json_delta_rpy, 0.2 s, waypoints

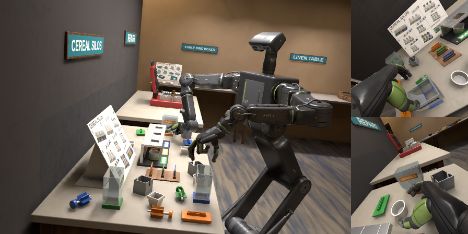R 358 -466 64, 66 -57 -49, -65 -76 1, 69, tips 15 5 124, 24 88 125, 6 88 125, -10 41 66, -22 39 60. L 535 312 181, 1 -1 -100, -90 43 -1, 68, tips 15 -5 124, 24 -88 125, 6 -88 125, -10 -40 66, -22 -39 59. Base. Camera 1151 1339 605, -41 -88 -22, -91 40 10

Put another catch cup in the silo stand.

{"right": {"position": {"x": 2.4, "y": -1.3, "z": -2.0}, "grip": 0.70, "thumb": {"thumb_x": 0.0, "thumb_y": 2.0, "thumb_z": 0.0}, "index": {"index_x": 0.0, "index_y": -0.9, "index_z": 0.0}, "middle": {"middle_x": 0.0, "middle_y": 0.2, "middle_z": 0.0}, "ring": {"ring_x": -0.1, "ring_y": -0.3, "ring_z": -0.9}, "little": {"little_x": 0.3, "little_y": 0.0, "little_z": 0.2}}, "left": {"position": {"x": 0.1, "y": 0.0, "z": 0.0}, "grip": 0.71, "thumb": {"thumb_x": -0.2, "thumb_y": -0.4, "thumb_z": 0.0}, "index": {"index_x": 0.0, "index_y": -0.2, "index_z": 0.0}, "middle": {"middle_x": 0.0, "middle_y": -0.2, "middle_z": 0.0}, "ring": {"ring_x": -0.1, "ring_y": -0.8, "ring_z": -0.5}, "little": {"little_x": 0.5, "little_y": -0.3, "little_z": -0.3}}, "base": {"forward": 0.0, "left": 0.1, "turn_left": 0.0}}
